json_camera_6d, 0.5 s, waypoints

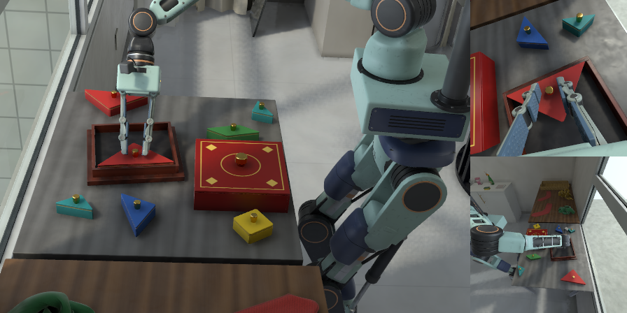R -228 -25 1568, -5 100 -6, -100 -5 -4, 33. Camera 943, 7 -83 -56
{"arm": {"position": [-0.228, -0.025, 1.568], "rotation": [0.047, -0.053, -0.998, -0.998, -0.054, -0.044], "gripper": 0.033}}

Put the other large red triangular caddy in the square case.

{"arm": {"position": [-0.234, -0.079, 1.589], "rotation": [-0.065, -0.073, -0.995, -0.989, -0.130, 0.074], "gripper": 0.042}}
